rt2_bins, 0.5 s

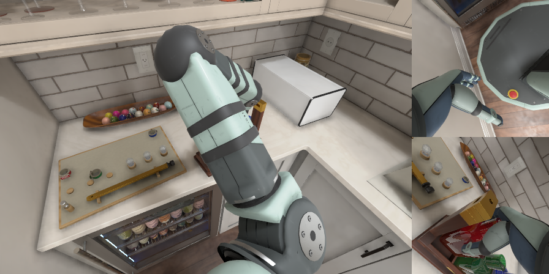R 385 -474 1072, -2 -4 -100, 95 -30 -1, 66, tips 14 3 104, 18 81 105, 3 81 105, -10 81 102. L 27 189 481, -61 0 -79, -79 0 61, 81, tips 13 10 103, 18 -89 104, 3 -89 105, -11 -90 102. Base. Head -52 45. Camera 102 -66 1563, 43 -55 -71, -79 -61 0

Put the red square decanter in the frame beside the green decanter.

0 120 130 113 128 128 128 93 127 128 128 128 128 128 128 128 128 128 128 128 128 128 128 128 128 128 0 128 128 128 128 128 128 128 128 128 128 128 128 128 128 128 128 128
